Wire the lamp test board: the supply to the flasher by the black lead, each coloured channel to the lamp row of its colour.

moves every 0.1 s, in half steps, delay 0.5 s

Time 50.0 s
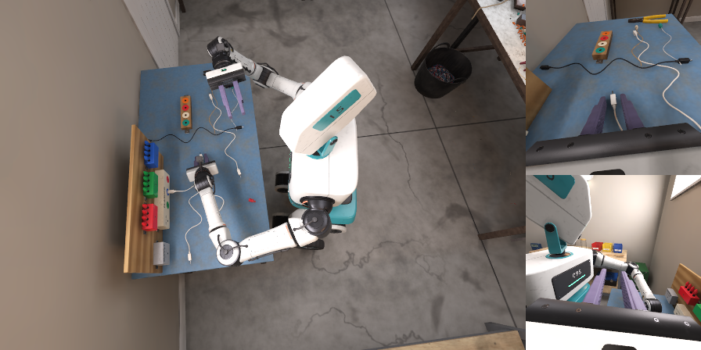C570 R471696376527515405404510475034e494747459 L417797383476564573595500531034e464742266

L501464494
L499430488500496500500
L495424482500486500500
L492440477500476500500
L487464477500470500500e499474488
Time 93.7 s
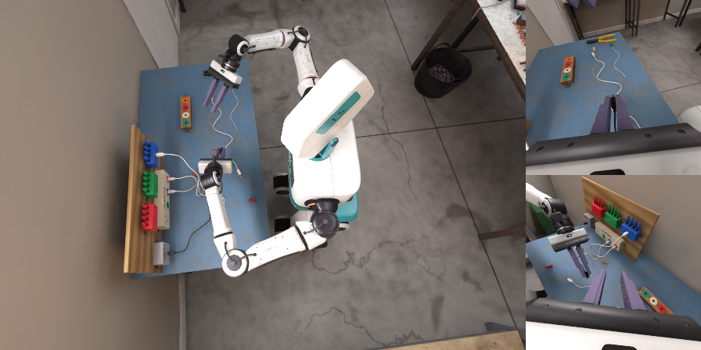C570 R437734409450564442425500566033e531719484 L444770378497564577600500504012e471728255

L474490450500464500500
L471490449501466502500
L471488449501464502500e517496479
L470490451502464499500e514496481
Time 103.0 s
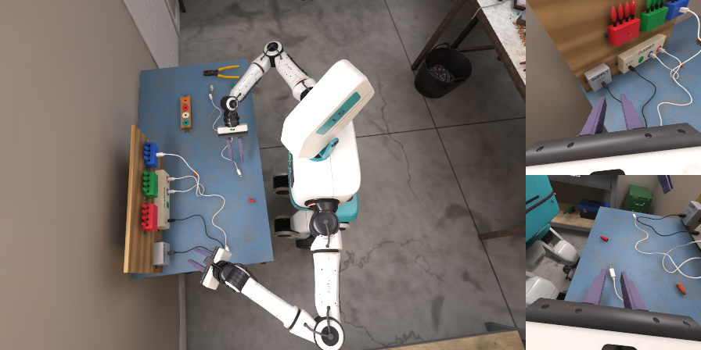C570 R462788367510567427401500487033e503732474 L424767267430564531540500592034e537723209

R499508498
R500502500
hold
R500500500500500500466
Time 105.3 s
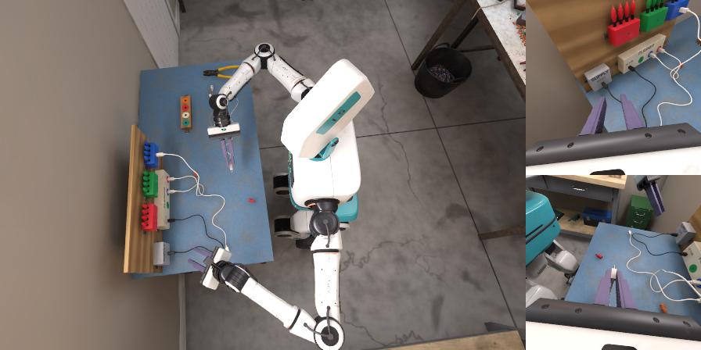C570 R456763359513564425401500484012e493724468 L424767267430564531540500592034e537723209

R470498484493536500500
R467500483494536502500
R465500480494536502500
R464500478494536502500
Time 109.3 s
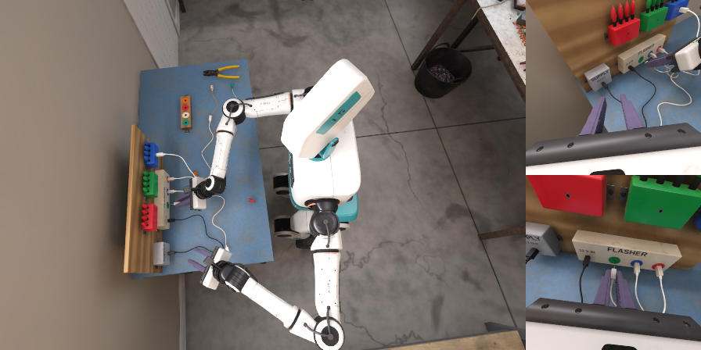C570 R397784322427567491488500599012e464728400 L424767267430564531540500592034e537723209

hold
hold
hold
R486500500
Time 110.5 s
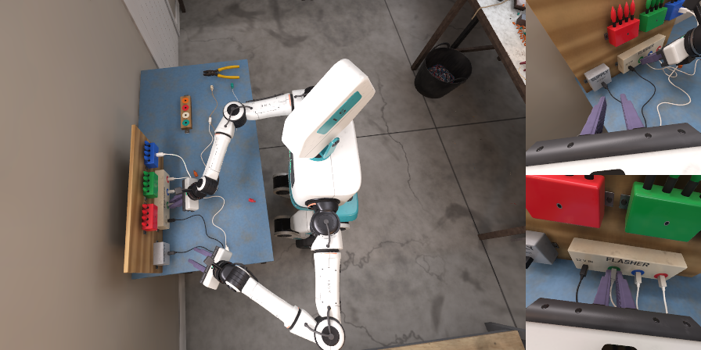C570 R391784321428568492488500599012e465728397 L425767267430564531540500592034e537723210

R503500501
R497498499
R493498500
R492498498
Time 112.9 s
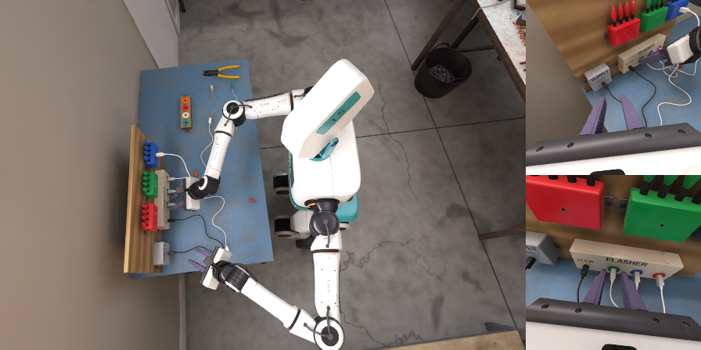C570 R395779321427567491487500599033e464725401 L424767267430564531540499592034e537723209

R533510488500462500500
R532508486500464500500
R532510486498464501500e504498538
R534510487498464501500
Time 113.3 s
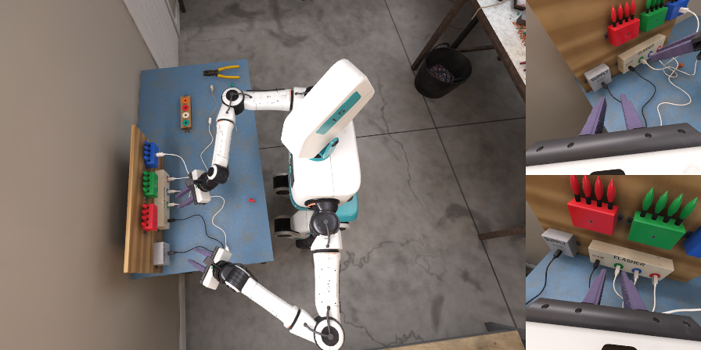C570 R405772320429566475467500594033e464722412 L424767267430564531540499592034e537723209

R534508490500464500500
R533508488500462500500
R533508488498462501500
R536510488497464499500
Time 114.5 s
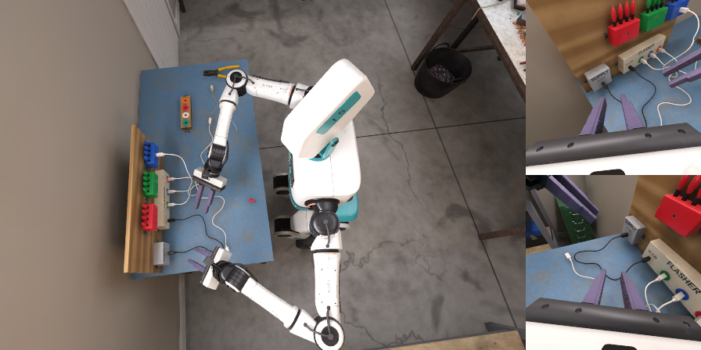C570 R428778312471565429407500538033e467722431 L424767267430564531540500592034e537723209

R522508497498478501500
R512504499500488500500
hold
hold
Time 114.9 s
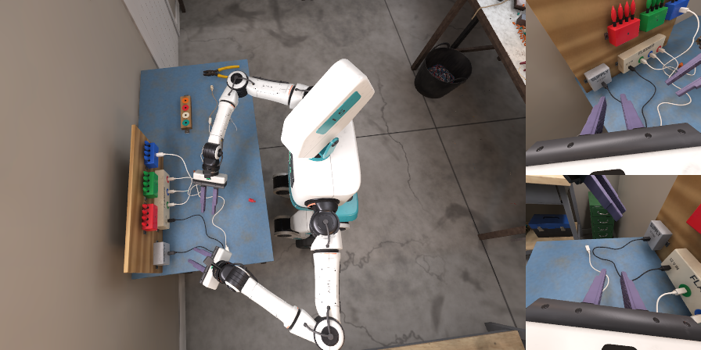C570 R435781311491564424401500511033e468729432 L424767267430564531540500592034e537723209

hold
B500500508
B500500524
R501500497 L501500497 B500500542
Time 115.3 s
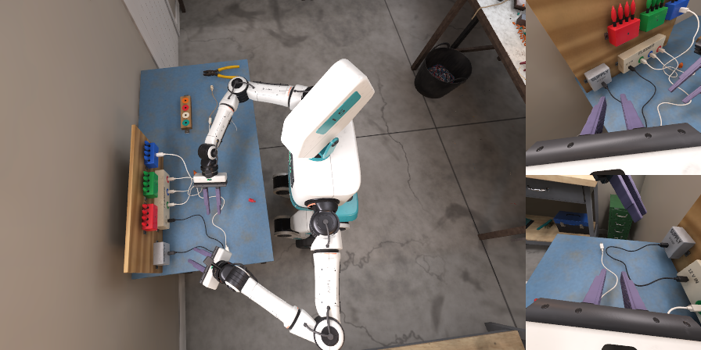C570 R439782310502564423400500497033e468733431 L424767267430564531540500592034e537723209

L502500496 B500500553
R501500497 B500500554
B500500548
B500500534
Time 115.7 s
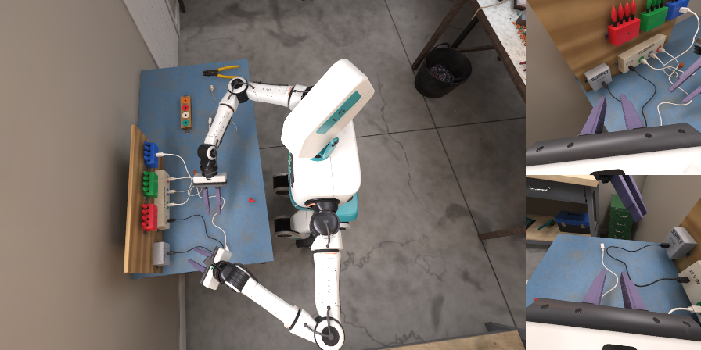C570 R440782309504564423400500495033e466733428 L426767265429564530538500592034e542723209

B500500515
R498500504 L497500502
hold
hold
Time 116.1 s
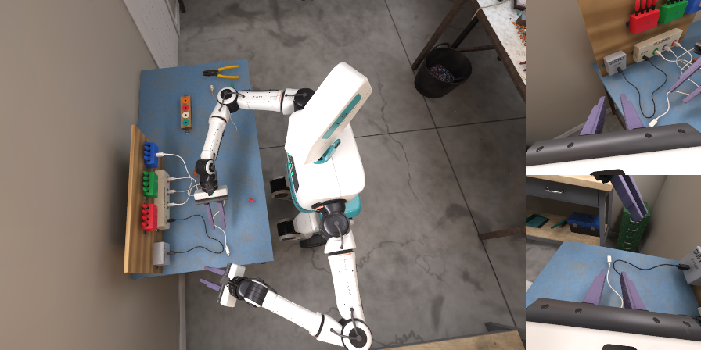C570 R447782291516564425402500480033e454733413 L440767246426564518524500597034e564722209

R502500499
hold
hold
R507498474500496500500
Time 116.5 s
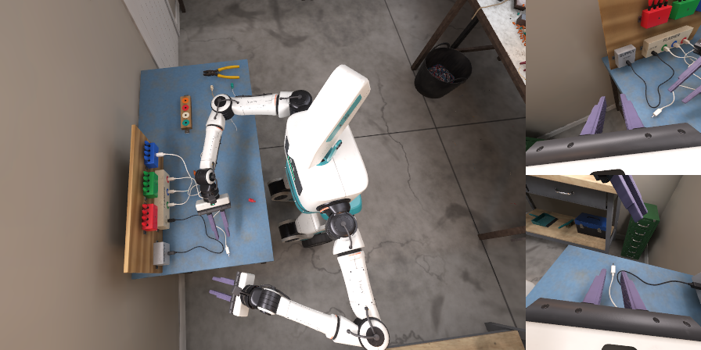C570 R450782287519564425403500476033e452733410 L445767241425564515520499598034e567723209

R513496448500492500500
R519498435500492500500
R519502435500492500500
R512526453500494500500
R506552477500496500500
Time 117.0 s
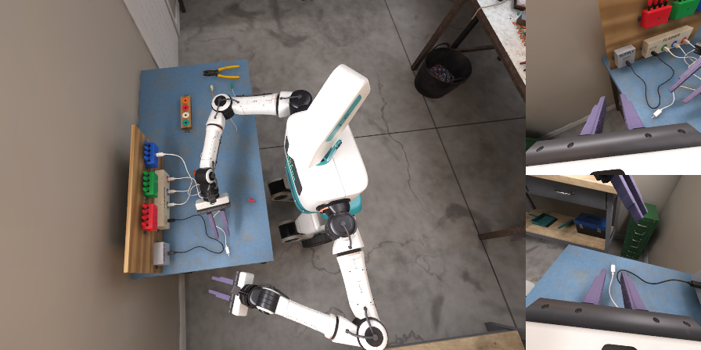C570 R450782285520564425403500475033e452733408 L445767241425564515519500598034e567723209

R501556497
R497544507
R494530513
R496520512
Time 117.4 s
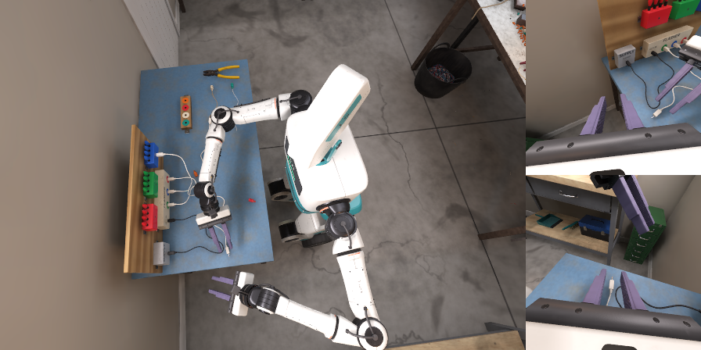C570 R454784271525564427405500469033e453736394 L445767241425564515519500598034e567723209

R499510506
hold
hold
R500500500500500500466
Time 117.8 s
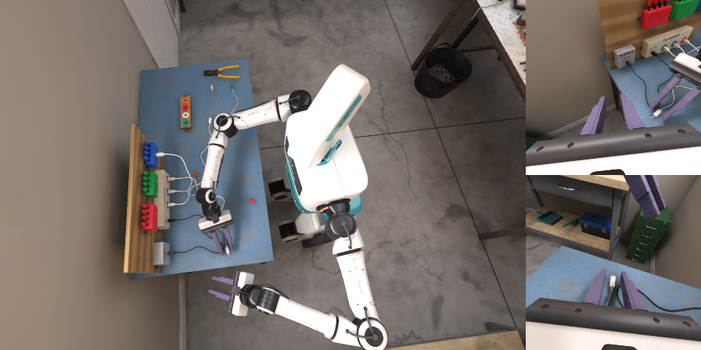C570 R453794272525564427405500468033e454742394 L445767241425564515520500598034e567723209

hold
hold
hold
hold
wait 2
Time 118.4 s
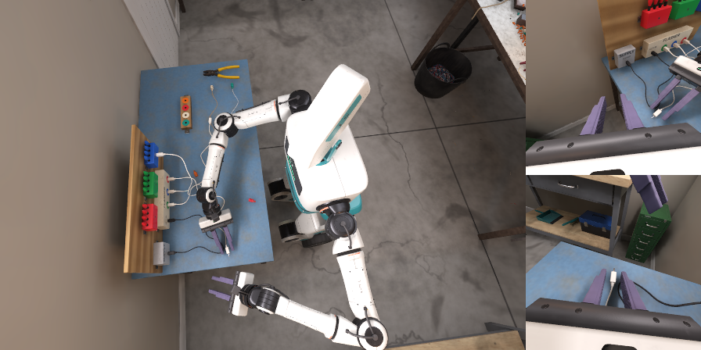C570 R453795273525564427405500468033e454743394 L445767241425564515520500598034e567723209

hold
R491464504
R483426507
R481404510497500499500
R478400510
R473398510496506498500
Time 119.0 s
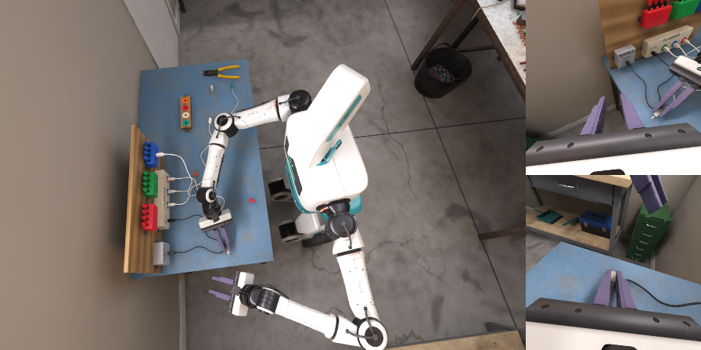C570 R453795273525564427405500468011e454743394 L445767241425564515519500598034e567723209

R470404513494514499500
R468430514492524498500e495458539
R467460512491532497500e498462547
R469478511489536498500e499466542
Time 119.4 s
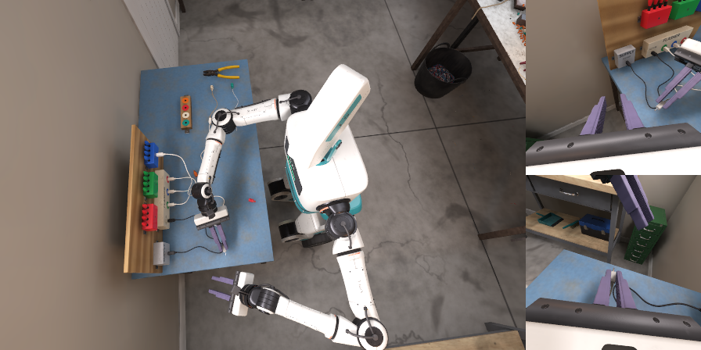C570 R450779275524563426405500468011e452734397 L445767241425564515520500598034e567723209

R470484513490536499500
R471484514493536500500
R469486515493536500500
R469486515493536500500
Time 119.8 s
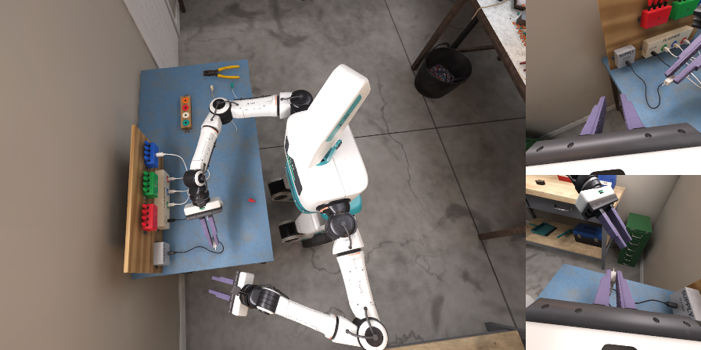C570 R443761277515559421402500482011e451724405 L445767241425564515520499598034e567722209

R472486516494536499500
R471486517496538501500
R468486517494538502500
R466484518494538502500
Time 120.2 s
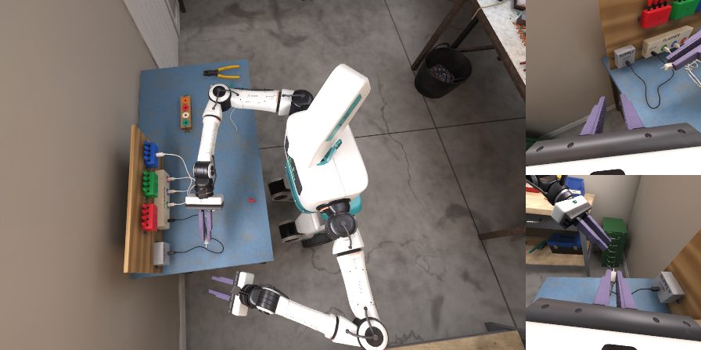C570 R436758280492553416400499509011e452713412 L445767241425564515520500598034e567722209

R467484519495538503500
R469484518497538502500
R470484520498538501500e498498472
R471486522500538500500
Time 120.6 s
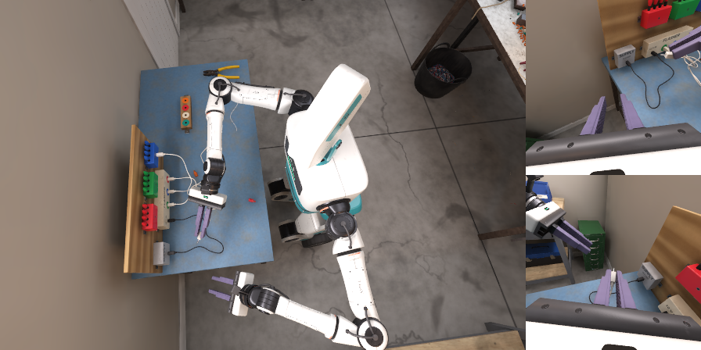C570 R430755284469550419407500536012e452715414 L445767241425564515520499598034e567722209

R473488520500536500500
R473488520502536499500
R472488523503538498500
R475490524504538495500
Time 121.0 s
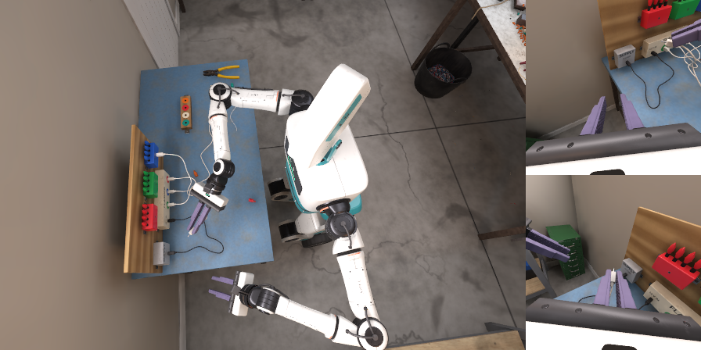C570 R423751288446547430421500561012e452718410 L445767241425564515519500598034e567723209

R475490524506536494500
R476490525506536491500
R476490525505536489500
R472494523502536489500
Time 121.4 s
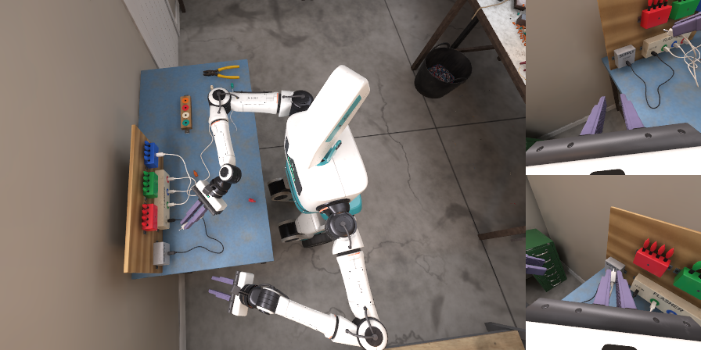C570 R417748293429547448441500581012e452716401 L445767241425564515519500598034e567723209

R468500521504534488500
R460514512504524488500
R456524503502514489500
R468522499500506493500
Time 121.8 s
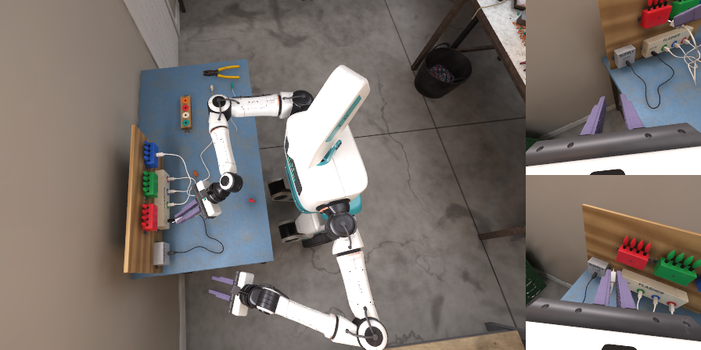C570 R412746299421553471465500594012e453713391 L445767241425564515519500598034e567723209

R487510499499500496500
R496502501
hold
hold
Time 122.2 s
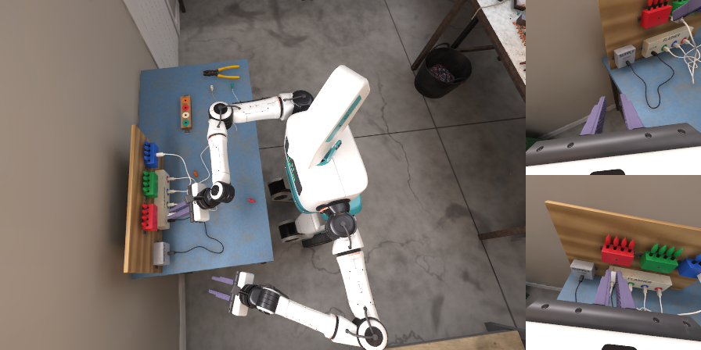C570 R404748302422561490487500599012e454713384 L445767241425564515519500598034e567723209

hold
hold
hold
hold
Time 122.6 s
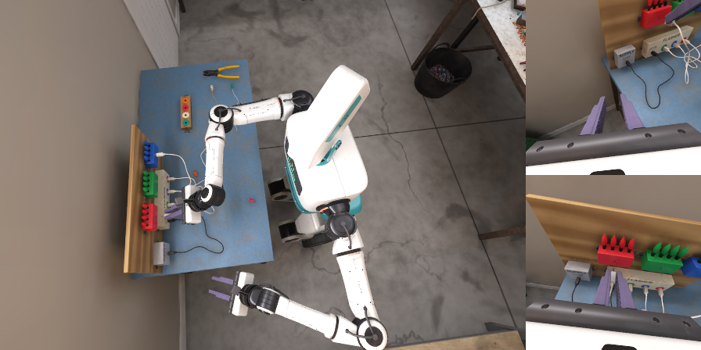C570 R401750302424564491488500599012e454714384 L445767241425564515520500598034e567723209

hold
R489498498
R479498497
R479500497
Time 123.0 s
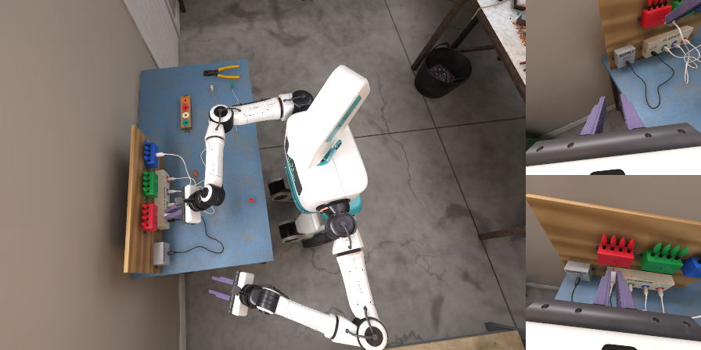C570 R401750302423564491488500599012e454714384 L445767241425564515520500598034e567723209

R482500498
R484500498
R486500497
R488500496
R489500498
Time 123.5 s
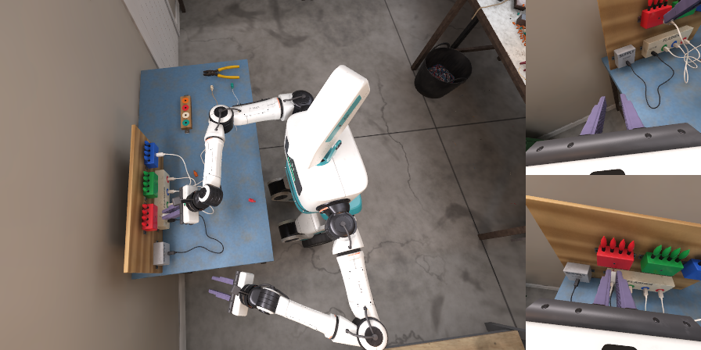C570 R398750302424564491488500599012e455714383 L445767241425564515519500598034e567723209

hold
R492500498
hold
hold
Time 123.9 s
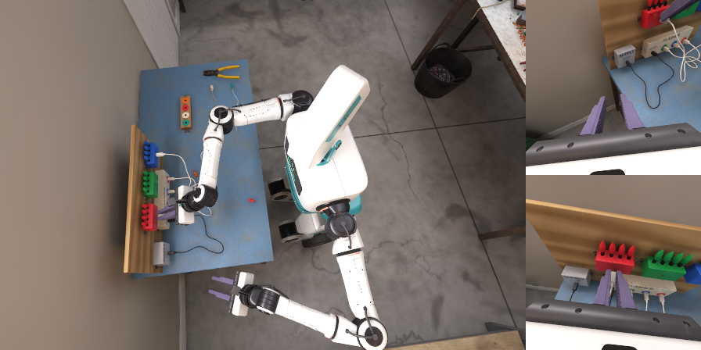C570 R395750302424564491488500599012e455714382 L445767241425564515519500598034e567723209

R484500498
R473500496
R468500495
R463500495
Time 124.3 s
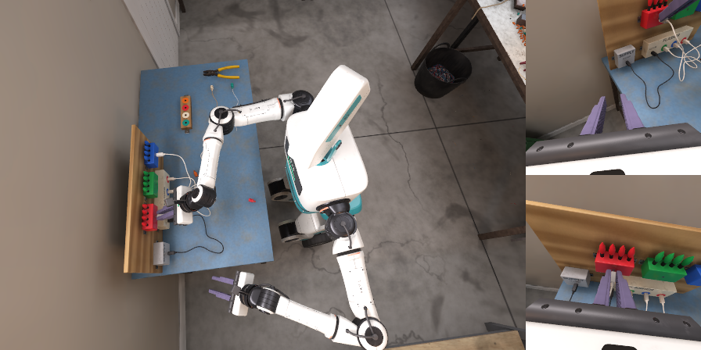C570 R394750302424564491488500599012e455714382 L445767241425564515520500598034e567723209

R469500497
R472500497497500507500
R482500498
R493500500
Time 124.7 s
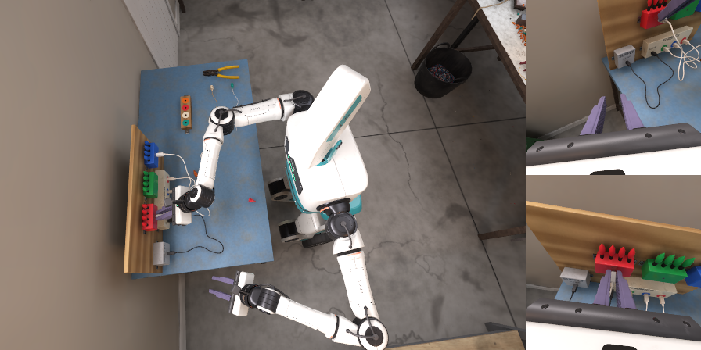C570 R393749301425565491488500599012e455714381 L445767241425564515519500598034e567723209

R500500500
R504500499
R500500500
R494500499
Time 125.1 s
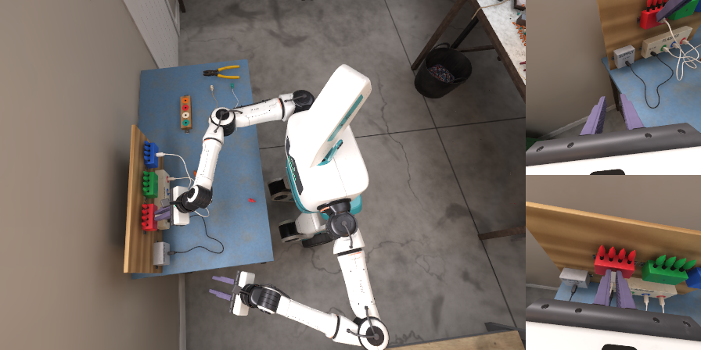C570 R392750301425566492488499599011e455714380 L445767241425564515520500598034e567723209

hold
R494500499
hold
R494500499
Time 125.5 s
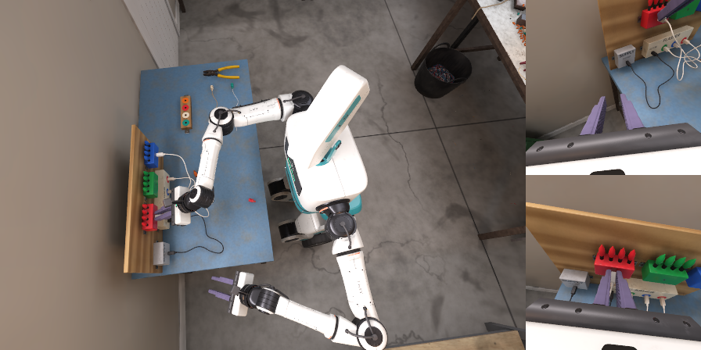C570 R392750301423563491488500599011e455714382 L444767241425564515520500598034e567723209

R500500500500500500500
hold
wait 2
R500500500500500500522
hold
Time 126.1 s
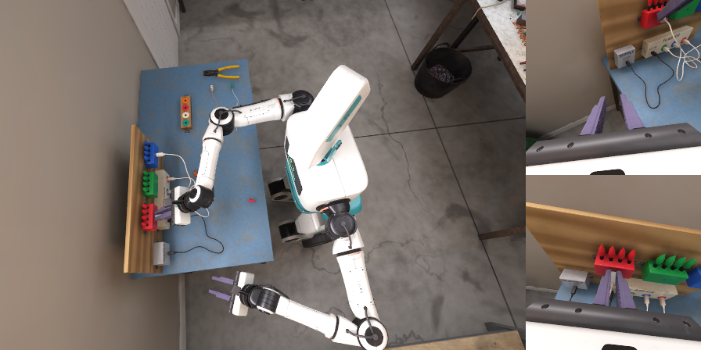C570 R392750301424564491488500599011e455714381 L445767241425564515519500598034e567723209

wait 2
L499500503
R514476503 L496494527500506500500
R530446509 L489484560500512500500
R538434532500498500500 L485478582500514500500
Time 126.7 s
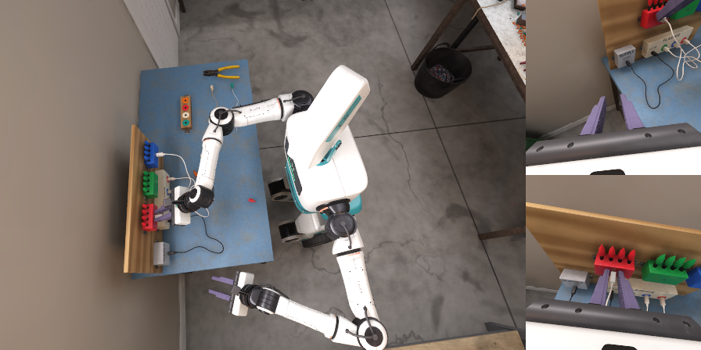C570 R392750301424564491488500599033e455714381 L445767241425564515519500598034e567723209

R535444561500496500500 L484476592499516498500
R521464587500494500500 L483474598499518498500
R507486601500492500500 L484474599500520500500
R497498605501490497500 L483476598500520500500
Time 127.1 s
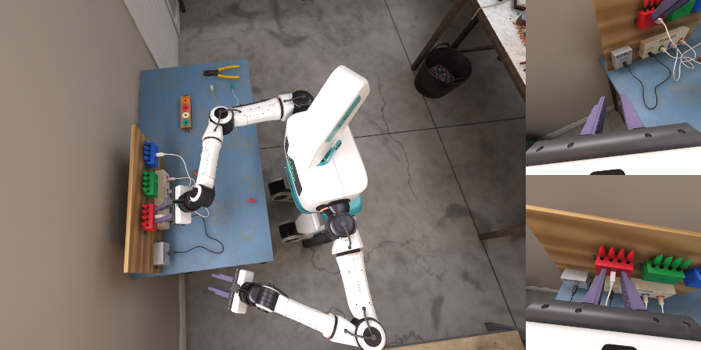C570 R395744302423564491488500599033e455711382 L443765247426564519524499597034e564723209

R496502606501490497500 L483474598500518500500e423490508
R497500608502492499500 L483474598499518498500e421486514
R499500606502492499500 L483476598499520498500
R497500605501490497500 L485476596502518499500
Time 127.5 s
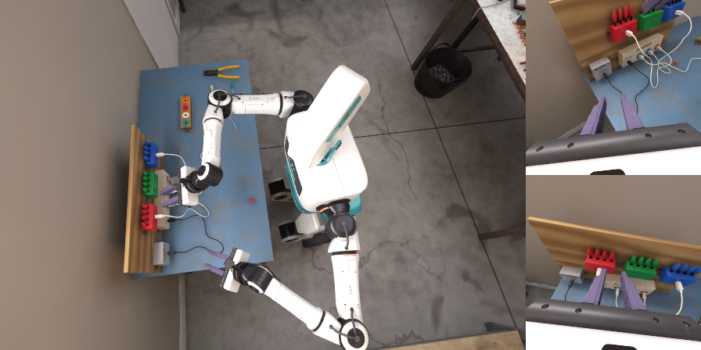C570 R401735319423563487483500599033e453708402 L440760269429565528537500593034e550724208

R497500605501490497500 L485474596500518500500e422482530
R497498605500492500500e553518602 L484474595500518500500
R497498605500492500500e562510598 L484474592500518500500
R498496602500490500500 L488478583500516500500
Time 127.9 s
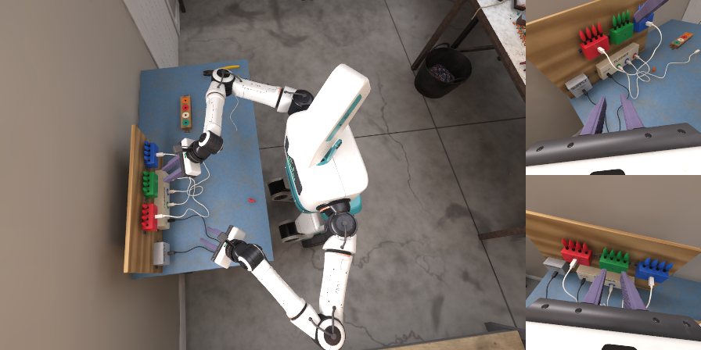C570 R400735343425563481476500597033e456711428 L437755290435566537550500587034e532722211

R498502602502490499500 L490484569500514500500
R497500590502492499500 L493488540
R499498575500494500500 L497494514
R499498546
